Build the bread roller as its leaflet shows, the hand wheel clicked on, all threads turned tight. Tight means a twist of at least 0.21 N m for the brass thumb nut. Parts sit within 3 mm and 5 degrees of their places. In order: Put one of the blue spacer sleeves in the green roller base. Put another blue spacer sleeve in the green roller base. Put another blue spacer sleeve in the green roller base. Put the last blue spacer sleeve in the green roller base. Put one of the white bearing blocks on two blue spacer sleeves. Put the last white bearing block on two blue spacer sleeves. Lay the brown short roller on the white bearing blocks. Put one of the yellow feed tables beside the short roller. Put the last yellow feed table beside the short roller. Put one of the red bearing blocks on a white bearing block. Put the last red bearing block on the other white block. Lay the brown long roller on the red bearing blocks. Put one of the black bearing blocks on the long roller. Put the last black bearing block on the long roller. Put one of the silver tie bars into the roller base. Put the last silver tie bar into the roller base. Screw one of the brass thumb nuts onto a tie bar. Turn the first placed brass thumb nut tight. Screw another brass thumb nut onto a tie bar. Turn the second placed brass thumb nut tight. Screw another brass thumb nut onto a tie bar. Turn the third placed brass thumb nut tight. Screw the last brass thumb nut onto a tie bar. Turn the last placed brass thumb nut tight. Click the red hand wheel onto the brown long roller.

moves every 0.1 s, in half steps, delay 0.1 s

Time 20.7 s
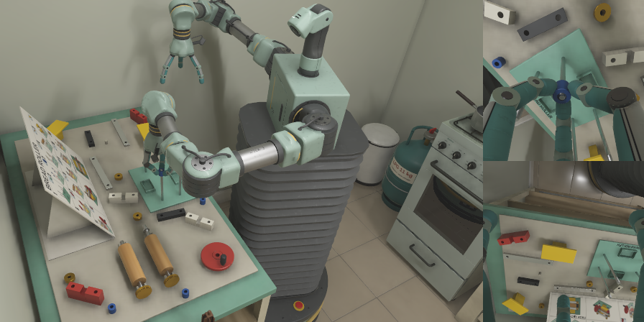C539 R462689598500600500516500401142t500418647i571541647m429541647e492649658 L456721498500600497413499451013t500514646i514492646m488493646e492671439

hold
hold
L503514499
L503532499
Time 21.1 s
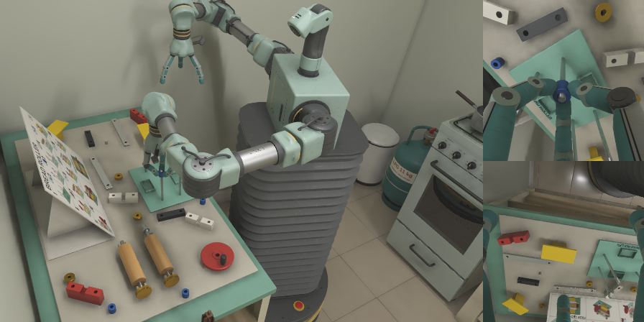C539 R462689598500600500516500401142t500418647i571541647m429541647e492649658 L456722498500600497413499451013t500514646i514492646m488493646e492672440

L503550499
L504556497
L504558497t501489494m516505491
L504558497
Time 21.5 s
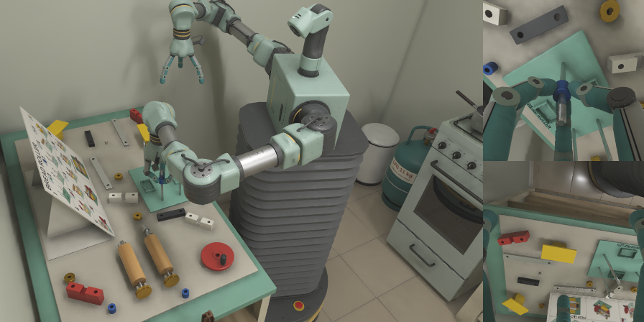C539 R462689598500600500516500401142t500418647i571541647m429541647e492649658 L456732498500600497413499451013t500514646i514492646m488493646e493678440

L503550499
L503540499
L503522499
hold
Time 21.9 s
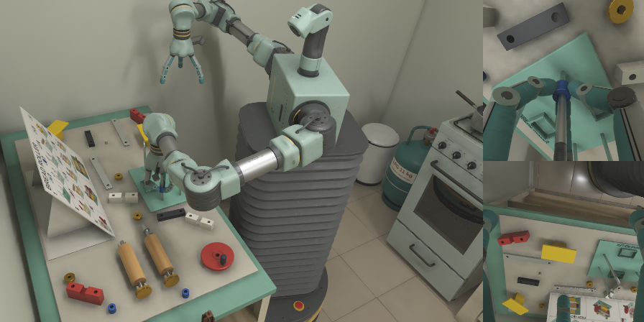C539 R462689598500600500516500401142t500418647i571541647m429541647e492649658 L456740498500600497413499451013t500514646i515492646m489493646e494683440

hold
hold
Lt501492496i487507493m512505494
Lt500497499i496503498m504502498
Lt500501500i501500500m499500500
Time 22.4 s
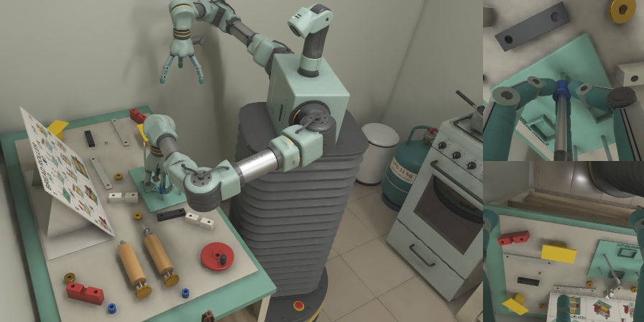C539 R462689598500600500516500401142t500418647i571541647m429541647e492649658 L456740498500600497413499451015t500515646i515492646m488493646e494684440

Lt500502500i502499500m498499500
Lt500503500i503498500m498498500
Lt500504500i503498500m497498500
Lt500506500i504497500m494496500
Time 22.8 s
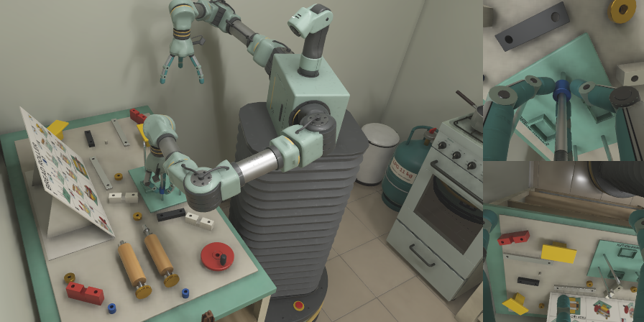C539 R462689598500600500516500401142t500418647i571541647m429541647e492649658 L456740498500600497413499451021t500518646i518490646m486491646e494684440

Lt500505500i503498500m494497500
Lt500504500
hold
hold
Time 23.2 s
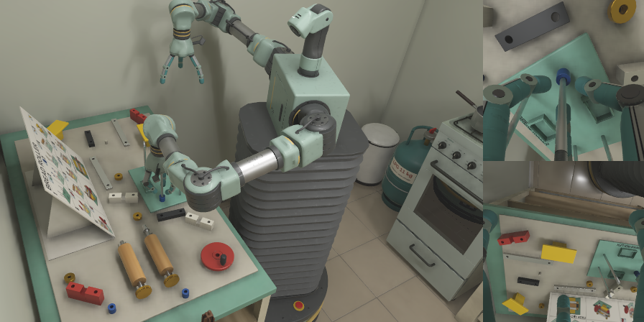C539 R462689598500600500516500401142t500418647i571541647m429541647e492649658 L456740498500600497413499451031t500524646i521488646m480488646e494684440

hold
L502494496
L502474496
L503450499
L503424499
L503406499
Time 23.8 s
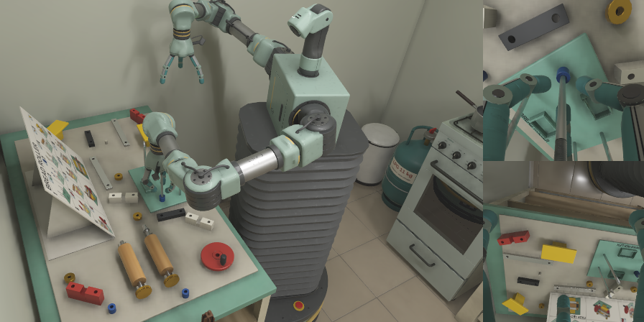C539 R462689598500600500516500401142t500418647i571541647m429541647e492649658 L456735498500600497413499451031t500524646i521488646m480488646e493679439

L502396496
L506394489
L514406460
L525424425502500501500
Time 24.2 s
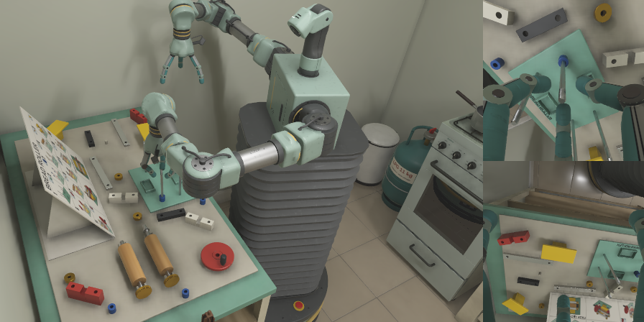C539 R462689598500600500516500401142t500418647i571541647m429541647e492649658 L457715496500600497413499451031t500524646i521488646m480488646e493666438

L535450397e558474418
L540472383e567494413
L541488377e576498413
L540496379
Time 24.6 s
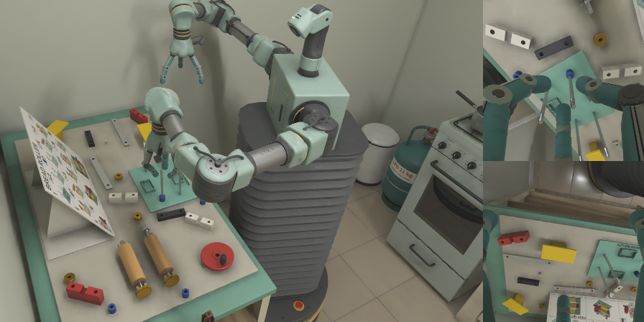C539 R462689598500600500516500401142t500418647i571541647m429541647e492649658 L463709476499600498413499451031t500524646i521488646m480488646e505663422

L540500379
L540500379
L540504379501500498500
L542514380
